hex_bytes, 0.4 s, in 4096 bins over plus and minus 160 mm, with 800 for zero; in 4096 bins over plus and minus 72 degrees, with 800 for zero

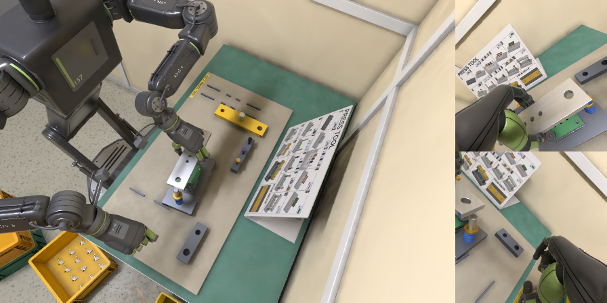R -191 790 151, 0 100 0, 96 0 -26, 26, tips 16 19 107, 17 75 108, 6 44 74, -10 40 66, -21 39 59. L -66 792 396, 0 100 1, -93 -1 36, 50, tips 16 -16 124, 24 -80 125, 7 -80 125, -10 -43 56, -22 -42 51. Base. Camera 972, 6 88 46, 100 -7 0

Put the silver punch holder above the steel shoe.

7FC800801800800800BAC8008008008008008008008008008008008008008008009157DA84F800800800A36800800800800800800800800800800800800800800800800800800
